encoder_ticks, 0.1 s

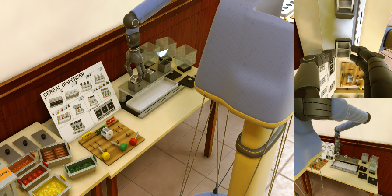R joints 85 23 -113 98 -68 -8 -13, 706 -65 228, -2 -3 -100, -100 5 2, 38, tips 0 -30 176, 15 30 178, -15 30 178. Torso joints 944. Base. Camera -559 1402 1522, 50 -62 -60, -78 -63 1
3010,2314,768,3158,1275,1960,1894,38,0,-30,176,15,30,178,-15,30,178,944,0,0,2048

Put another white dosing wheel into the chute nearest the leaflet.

3006,2314,766,3156,1278,1956,1892,23,0,-16,172,15,17,175,-15,20,175,944,0,0,2048
